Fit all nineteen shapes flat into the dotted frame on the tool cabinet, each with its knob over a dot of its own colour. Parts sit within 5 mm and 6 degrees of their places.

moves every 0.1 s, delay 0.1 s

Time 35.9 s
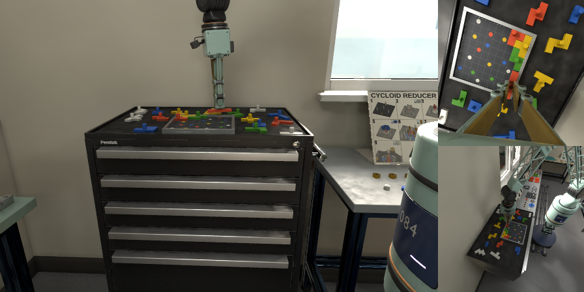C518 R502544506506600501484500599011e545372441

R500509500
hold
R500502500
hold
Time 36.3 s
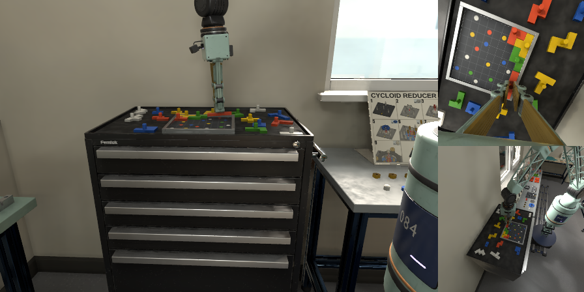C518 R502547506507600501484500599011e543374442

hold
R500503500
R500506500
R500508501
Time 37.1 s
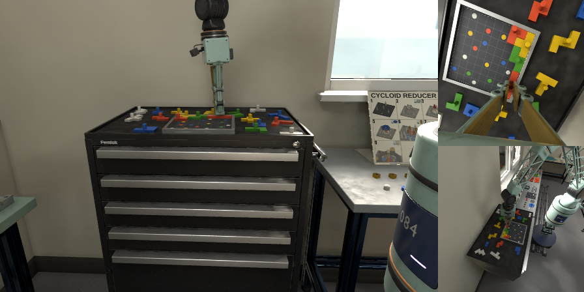C518 R502549506507600501483500599011e542375443

R500501500500500500510
R500501501500500500509
hold
hold
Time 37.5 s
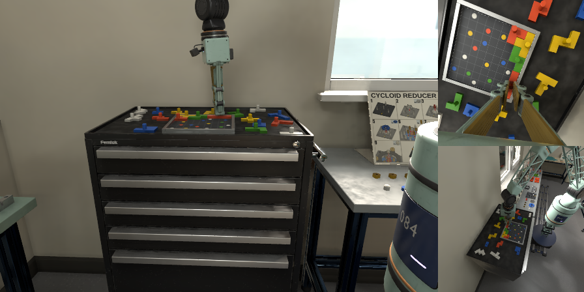C518 R502549506507600501484500599017e543375443

hold
hold
R500490500
R499481500500500500509
R493480503500498500500
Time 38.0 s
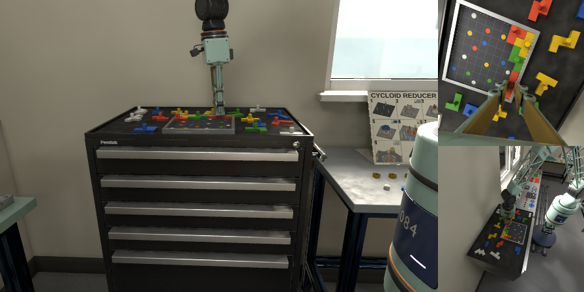C518 R502549506507600501484500599021e543375443

R485489509500495500500
R473496518499492501500
R462496524499488502500
R453498531499485503500
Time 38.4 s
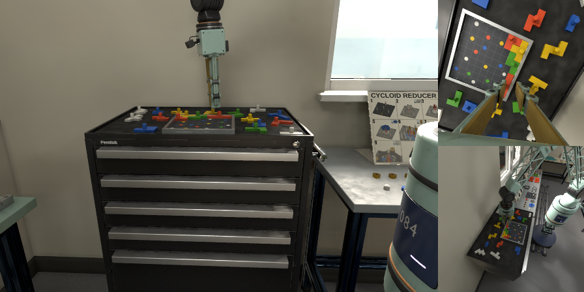C518 R496542510506600502477500597030e542374442

R448500533499484503500
R447502534500484503500
R450504531500485503500
R459507526500488504500
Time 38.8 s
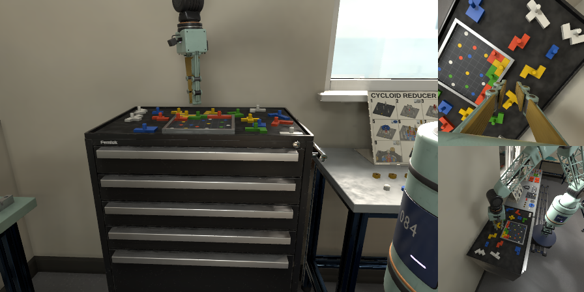C518 R476542523504600500456502590030e533387449

R469510521501491504500
R481508513501494504500
R489506506502496503500
R495503503
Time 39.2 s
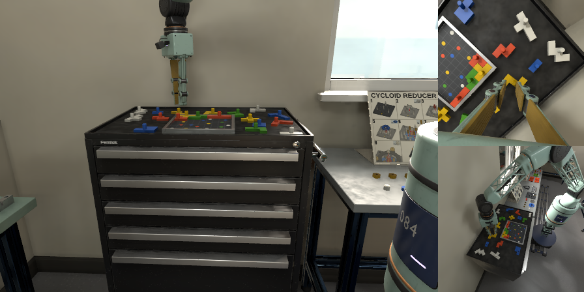C518 R462545531502600499444502583030e526399455

R498501500
hold
hold
R500506500
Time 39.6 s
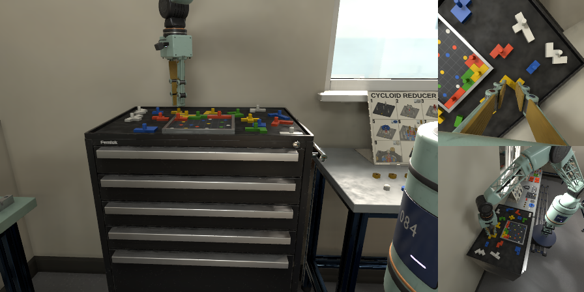C518 R461545532500600500443500582030e526399455

R500512500
R500516500
R500513500
R500508500
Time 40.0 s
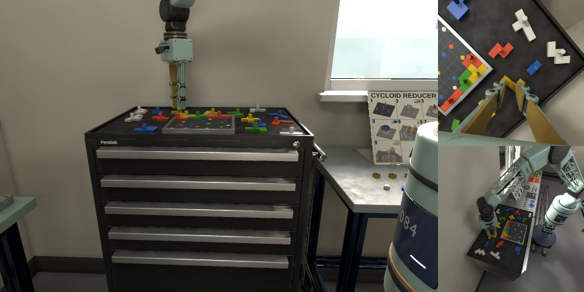C518 R461549532500600500443500582030e525401456

R500503500500500500500
hold
R500499500500500500470
hold
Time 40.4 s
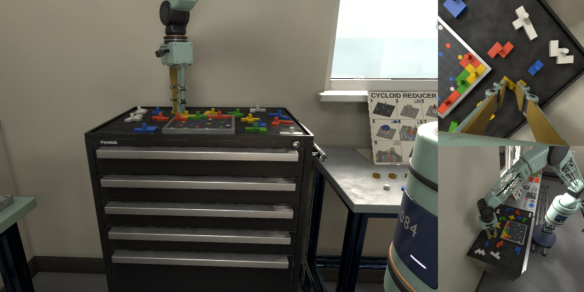C518 R461551532500600500443500582030e525402456

hold
hold
hold
hold
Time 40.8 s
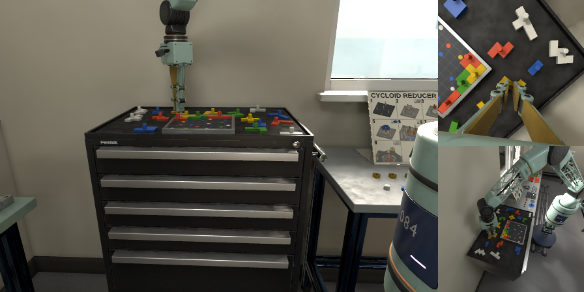C518 R461551532500600500443500582011e525402456

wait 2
R500490500
R500479500500501500500
R501472496500505500500
R502476491499511500500
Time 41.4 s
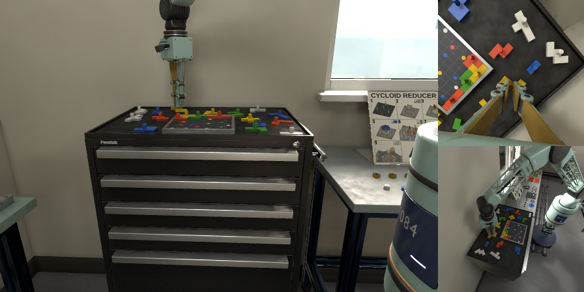C518 R461545532499600501444499583011e526399455

R504484482499520499500
R506492474499528499500
R507497470500535499500
R508498467499538500500
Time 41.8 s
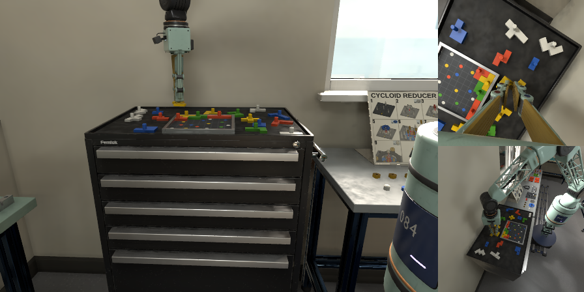C518 R463540524500600501474499596011e528391450

R508499466499539500500
R508500466498538499500
R508500466498538499500
R508500467498539499500
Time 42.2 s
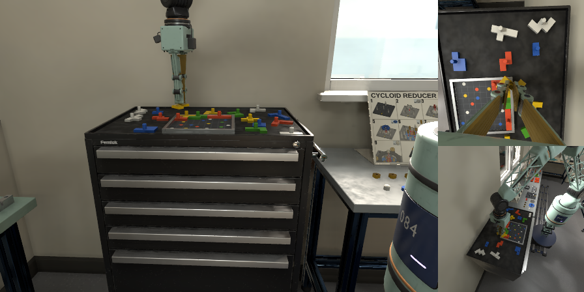C518 R466540510499600501529499596011e530383442

R509500467499539500500
R508501468499537500500
R507502472498532500500
R505503478498525499500
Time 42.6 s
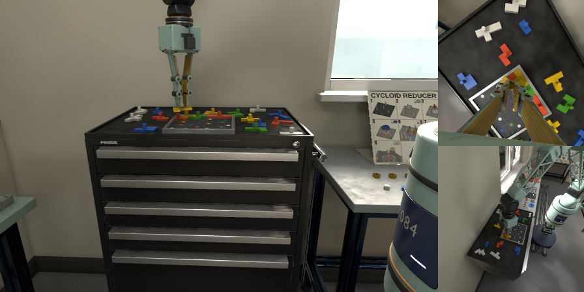C518 R470540496499600502575500566011e531376434

R503503486498517499500
R502502492499510499500
R501502496
R500501499499501500500
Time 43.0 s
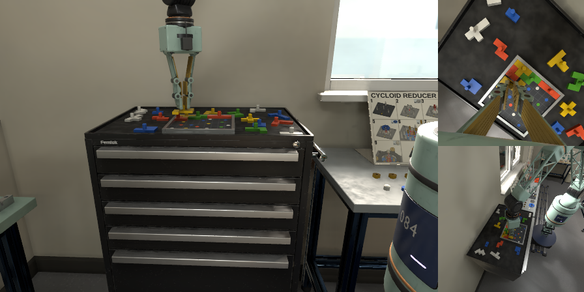C518 R471541491500600500588500548011e531374431

R500500500
hold
hold
R500505500
